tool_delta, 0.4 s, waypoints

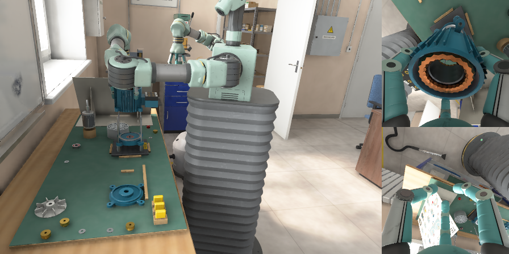R -69 261 1646, 0 100 0, 11 0 -99, 34, tips 0 -25 146, 22 12 147, -22 12 146. L -249 299 1134, 14 99 3, -97 15 -20, 104, tips 0 64 147, 51 -27 148, -51 -29 147. Base. Camera 576, 2 36 93, 100 -6 0

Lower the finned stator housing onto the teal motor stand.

R501500500500500500499t500500500i500500500m500500500 L500500515504501499485t500463496i453524486m547526485
